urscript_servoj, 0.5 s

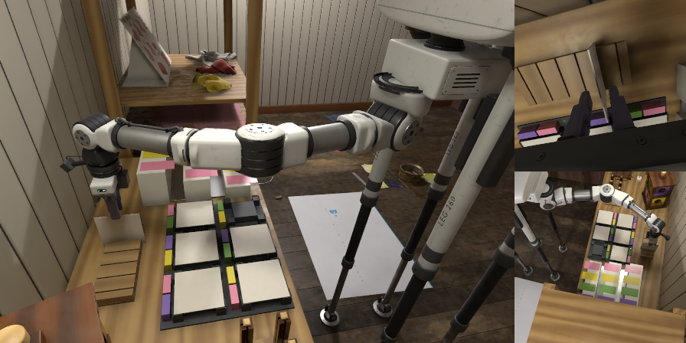R joints -22 92 95 52 -95 -86 -30, 917 -47 134, 1 -1 -100, 1 -100 1, 24. Torso joints 661. Base. Camera 697 601 659, -18 -81 -55, -98 19 4
servoj([-0.3895, 1.6093, 1.6635, 0.9158, -1.6626, -1.5093, -0.5293])
rq_move(200)
set_torso([0.661])
set_base([0.000, 0.000, 0.0000])

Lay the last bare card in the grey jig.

servoj([-0.3849, 1.5725, 1.6729, 0.9135, -1.6303, -1.4772, -0.5336])
rq_move(255)
